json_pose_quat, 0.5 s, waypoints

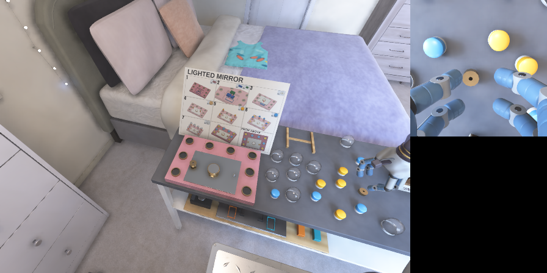R 692 -253 87, 0 1 -100, 89 45 0, 33, tips 18 -24 147, 18 24 147, -18 23 146, -18 -24 146. Base. Camera 247 211 672, 62 18 -76, 28 -96 0
{"arm": {"position": [0.692, -0.253, 0.087], "rotation": [0.001, -0.526, -0.851, -0.003], "gripper": 0.033, "thumb": [0.018, -0.024, 0.147], "index": [0.018, 0.024, 0.147], "middle": [-0.018, 0.023, 0.146], "ring": [-0.018, -0.024, 0.146]}, "base": [0.000, 0.000, 0.000]}

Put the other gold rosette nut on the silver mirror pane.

{"arm": {"position": [0.697, -0.288, 0.072], "rotation": [-0.002, -0.520, -0.854, -0.001]}}
